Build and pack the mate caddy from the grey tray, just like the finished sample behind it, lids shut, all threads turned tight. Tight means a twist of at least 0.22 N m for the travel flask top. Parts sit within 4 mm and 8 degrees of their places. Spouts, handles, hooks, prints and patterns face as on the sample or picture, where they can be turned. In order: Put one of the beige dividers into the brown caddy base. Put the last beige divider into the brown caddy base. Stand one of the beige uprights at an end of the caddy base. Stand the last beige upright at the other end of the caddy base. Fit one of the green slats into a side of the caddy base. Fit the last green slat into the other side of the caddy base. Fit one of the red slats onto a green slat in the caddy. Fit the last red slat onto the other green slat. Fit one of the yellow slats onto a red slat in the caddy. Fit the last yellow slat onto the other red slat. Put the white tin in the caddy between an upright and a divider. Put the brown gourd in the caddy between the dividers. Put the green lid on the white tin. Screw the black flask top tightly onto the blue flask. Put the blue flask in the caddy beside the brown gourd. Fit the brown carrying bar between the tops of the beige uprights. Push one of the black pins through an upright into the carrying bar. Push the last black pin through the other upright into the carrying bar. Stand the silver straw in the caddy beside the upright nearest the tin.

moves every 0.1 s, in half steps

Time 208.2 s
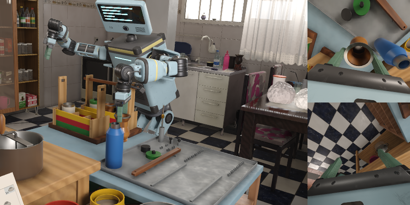C514 R332572786478597492537501407110e353558855 L470611615500600501482501402078e535556659

L406458522
L407460528498498501500
L409460534
L411462540500498500500
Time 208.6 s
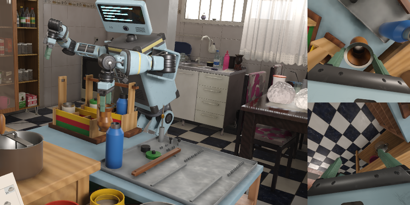C514 R332572786478597492537501407110e353558855 L450603622500600500484500401078e520552658

L416462547500496500500e432474504
L419464555
L422466560
L428470568501498502500
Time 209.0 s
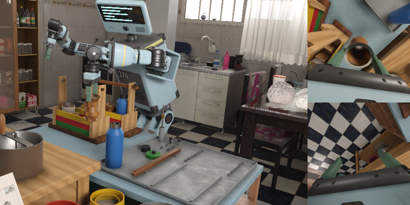C514 R332572786478597492537501407110e353558855 L432595634500600500486500401078e506547659

L432472574e452480512
L439476580500498500500e456478514
L445480585e459482514
L451486591500498500500e463486514
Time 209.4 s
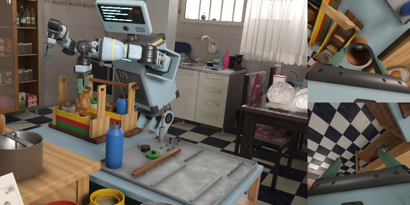C514 R332572786478597492537500407110e353558855 L419590652500600500487500401078e496543662

L458492593e466488514
L466500597503498500500e469492512
L471506598e474496511
L478516591500498500500e474496511
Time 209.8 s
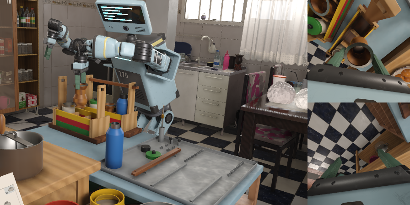C514 R332572786478597492537501407110e353558856 L412591673500600501489500401078e489541665

L486526581500498500500
L493530556
L497532531
L499520513
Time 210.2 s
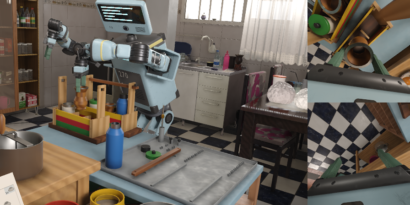C514 R332572786478597492537500407110e353558856 L411598683500600500490500401078e486543666

hold
hold
hold
L500510497
L500524497
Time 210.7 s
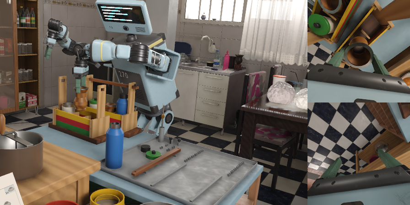C514 R332572786478597492537500407110e353558856 L411599684500600500490500401078e486544666

L500540500
L500550500
L500558500e498522497
L500560500e496522498
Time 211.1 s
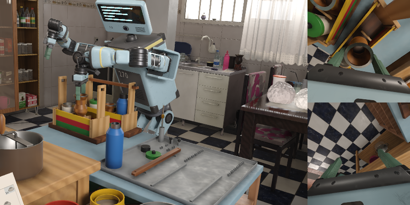C514 R332572786478597492537500407110e353558856 L410610683500600500490500401078e485549665

L501556502e496524498
L501550502
L500542500
L500534500
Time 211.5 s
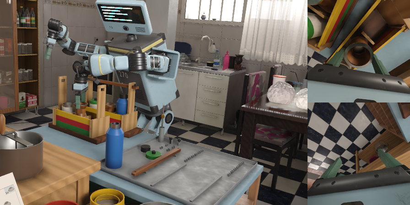C514 R332572786478597492537500407110e353558856 L410621683500600500490500401078e484554665

L500526500
L500520500
hold
L500502500
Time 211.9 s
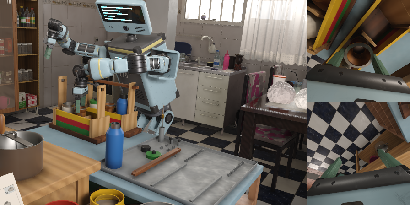C514 R332572786478597492537500407110e353558856 L410625683500600500490500401078e484556665

hold
hold
L502502499500500500511
hold
hold
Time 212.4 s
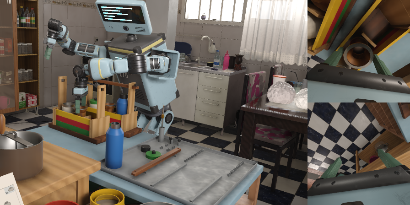C514 R332572786478597492537500407110e353558856 L411626683500600500490500401089e484556665

hold
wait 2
L499484498
L499468498
L500448500
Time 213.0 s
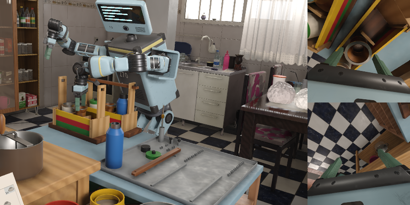C514 R332572786478597492537500407110e353558856 L411621683500600500490500401089e484555664

L503432500e508462501
L507414495501502502500e517452500
L511404492500502503500
L519400489501504504500
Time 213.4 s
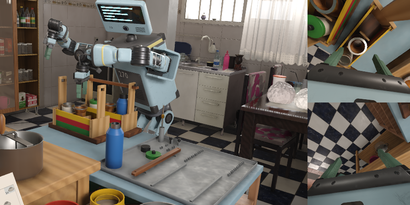C514 R332572786478597492537500407110e353558855 L412602682498600500488500401089e488546664

L527402483501506504500
L540412474501506504500e551464493
L550420467501506504500e562472491
L563436458502508506500e575480489
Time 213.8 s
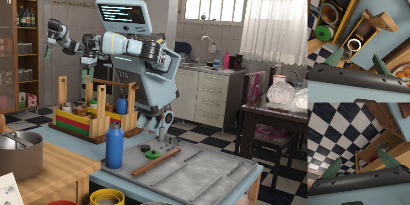C514 R332573786478597492537500407110e353558856 L422583676494600501483500401089e499539663

L574456453502508506500e586496486
L580470446501506504500e591508487
L583490441501506504500e591520490
L582504440501506504500e589526494
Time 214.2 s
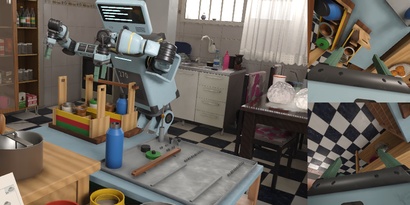C514 R332573786478597492537500407110e353558856 L440578664489599503478500402089e518540660

L582516443501506504500e588528500
L580522444501506504500
L579530442501506504500
L577536443502506506500
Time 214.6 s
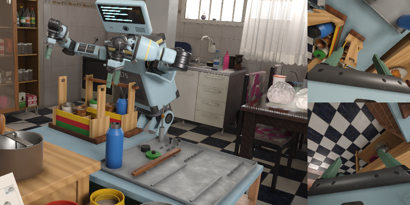C514 R332572786478597492537500407110e353558855 L457584652485599504473500404089e537547661

L576542444502506506500
L574546445501506504500
L574548445501506504500
L572550447501506504500
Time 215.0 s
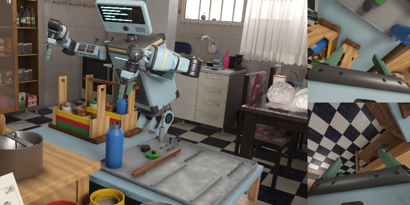C514 R332572786478597492537500407110e353558855 L474594640481598506469500405089e552555665

L572552449502508506500
L570556451503508505500
L569558452502506503500
L569560452501506504500
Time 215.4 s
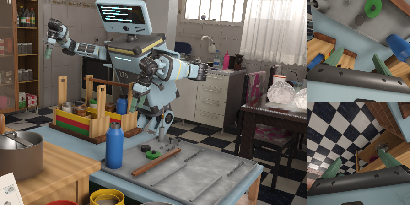C514 R332572786478597492537500407110e353558855 L489606629478597509464501407089e561560669

L567562453501506504500
L565564454502506506500
L564566455502506506500
L563570458501506504500
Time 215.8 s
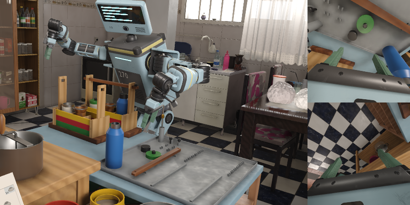C514 R332572786478597492537500407110e353558855 L501619620474596512460501408089e566563672

L558574461501508504500
L549578468502506503500
L537578476501504502500
L522566487
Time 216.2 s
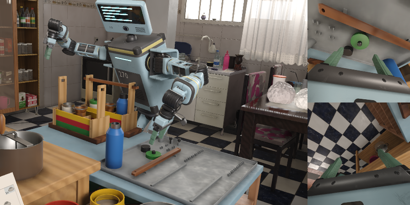C514 R332572786478597492537500407110e353558855 L513637612472595514456501410089e563565671

L508550497e490502492
L501526502e494498495
hold
hold
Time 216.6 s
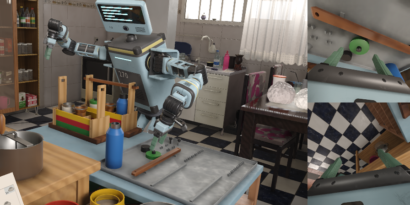C514 R332572786478597492537500407110e353558855 L513642612472595514456500410089e562565670

L500500500
L500502500500500500460
L498506501500500500460
L495510503500500500460
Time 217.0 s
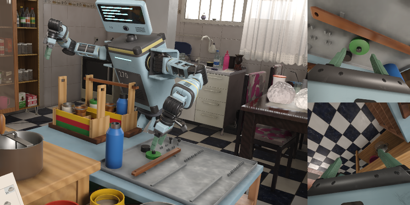C514 R332572786478597492537500407110e353558855 L513643613472595514456500410066e562565670

L492516503500500500469
L492520503
L492524503
L493526505
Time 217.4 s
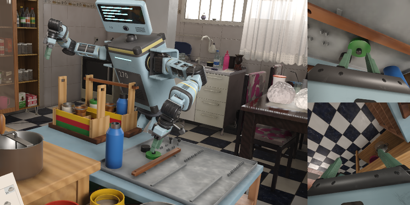C514 R332572786478597492537500407110e353558855 L511648613472595514456500410042e560566669

L495522503
L497516502498500501500
L497508502
hold
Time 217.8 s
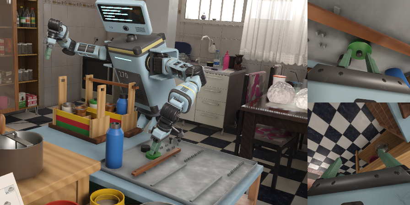C514 R332572786478597492537500407110e353558855 L510651614471595514456499410042e559567668

hold
hold
L500500500500500500460
L500500500500500500460
L500500500500500500460
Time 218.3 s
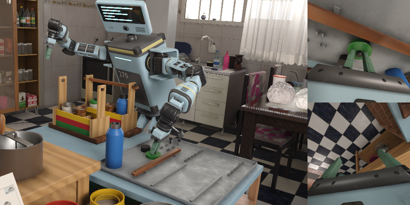C514 R332572786478597492537500407110e353558855 L510651614471595513456499410018e559567668

hold
hold
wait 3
L500486500
L497470500
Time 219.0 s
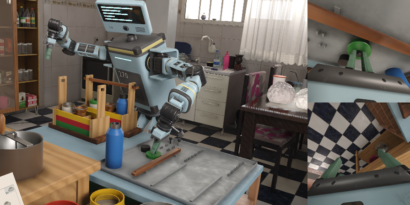C514 R332572786478597492537500407110e353558855 L510650614471595514456499410017e560567668

L489452498500498500500
L477440499502496499500
L456432499502494499500
L434430500502490499500
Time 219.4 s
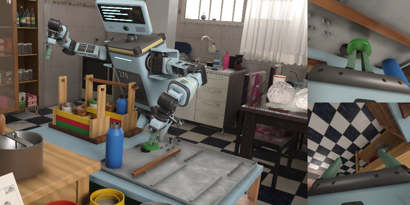C514 R332572786478597492537500407110e353558855 L505637614471595513458500409017e561565669

L419436503503490500500
L411444506503490500500e463482479
L408450511502490499500
L404452513502490499500
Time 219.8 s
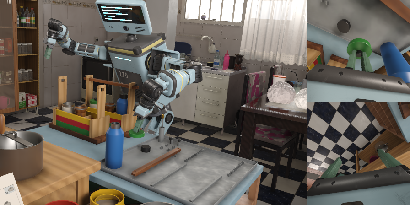C514 R332572786478597492537500407110e353558855 L486624615471595512466502406017e553561665

L405460518503490500500
L405462521503490500500
L404464523503490500500
L402466527500488500500e441480483
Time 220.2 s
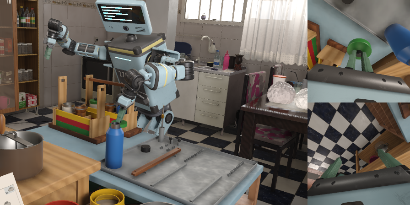C514 R332572786478597492537501407110e353558855 L466616619471595512473504404017e542559661

L404470531500488500500e441478485
L405470535503490500500e441478490
L406472537503490500500
L406474539503490500500
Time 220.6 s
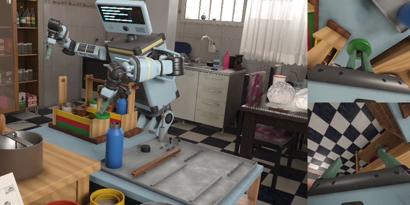C514 R332572786478597492537501407110e353558855 L445609627470595511481505402017e528554658

L407476546503490500500
L410478549503490500500e434482500
L412478552501490502500e436478503
L414480555501490502500e433478506
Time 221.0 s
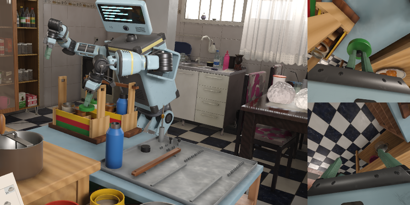C514 R332572786478597492537500407110e353558856 L425604637469595510489507401017e514550658

L418486560502490499500
L418484565503490500500
L422486570503490500500
L428490575503490500500e438484516
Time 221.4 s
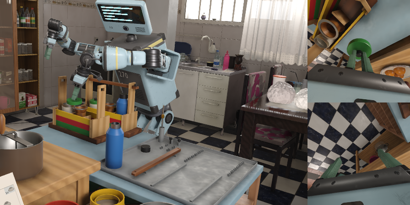C514 R332572786478597492537501407110e353558855 L407601652469595509497508400017e500547660

L434494580503490500500e445482519
L439496584501488502500e448484520
L448500590501490502500e451486520
L459510595503490500500e458488520
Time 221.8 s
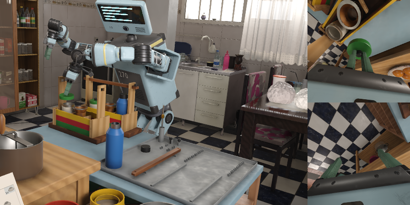C514 R332573786478597492537501407110e353558855 L394600670468595507505510401017e488544665

L470512597503490500500
L482524596503490500500
L495534579503492500500
L504538561503492500500
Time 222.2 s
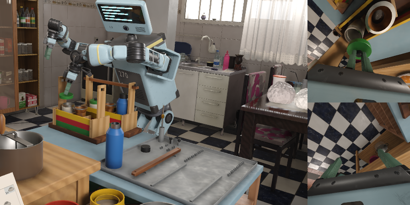C514 R332572786478597492537500407110e353558856 L389605690468594506512511401017e481542668

L506540540503494500500
L505536521502496499500e492504503
L503522508
hold
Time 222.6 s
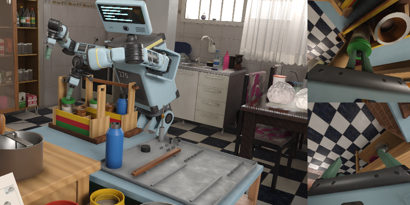C514 R332572786478597492537501407110e353558855 L390613695468595506516512402017e479544669

hold
hold
L500510500
L500518500
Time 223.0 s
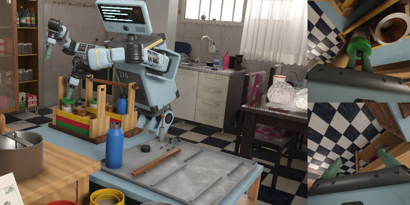C514 R332572786478597492537500407110e353558855 L390613695468595506516512402017e479544669

L500514503
L499504506
L499500508
L500500510
